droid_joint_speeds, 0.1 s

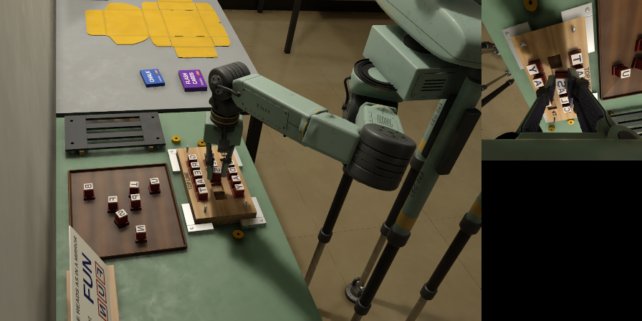R joints -65 109 83 131 71 83 -141, 580 -17 98, 0 1 -100, 97 -25 0, 20. Torso joints 618. Base. Camera 881 838 879, -30 -71 -63, -95 28 14

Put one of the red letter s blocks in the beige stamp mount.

[-0.02, 0.03, 0.15, 0.14, 0.10, -0.20, -0.67, 0.91, 0.000, 0.000, 0.000, 0.00]
